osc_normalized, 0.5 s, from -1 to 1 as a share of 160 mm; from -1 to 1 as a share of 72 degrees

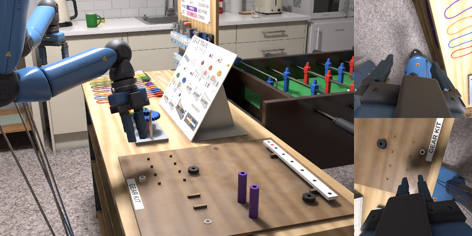R 286 -265 98, 2 -34 -94, -100 -7 0, 25. L 349 538 154, 0 0 -100, 60 -80 0, 94. Base. Camera -214 -1207 524, 52 78 -34, 83 -56 -3

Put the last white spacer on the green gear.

[-0.204, -0.461, -0.115, -0.001, -0.002, -0.174, 0.47, 0.000, 0.000, 0.000, 0.000, 0.000, 0.000, -1.00, 0.000, 0.000, 0.000]
